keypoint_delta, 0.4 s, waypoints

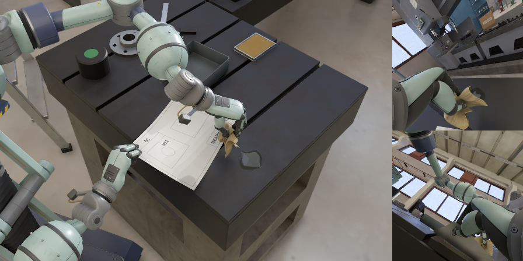R -169 877 686, 45 43 78, 22 -90 37, 0, tips 15 40 126, 17 53 126, 6 44 66, -10 42 59. L 106 842 713, 22 97 0, -97 22 -1, 2, tips 20 -30 124, 21 -49 125, 4 -45 124, -12 -44 120. Camera 1810, 0 76 65, 100 0 0

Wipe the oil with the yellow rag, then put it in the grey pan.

R500501501t501511496i502489496m500500500r500499500 L537546477512497491503498485t499466486i497521489m501508496r501502500
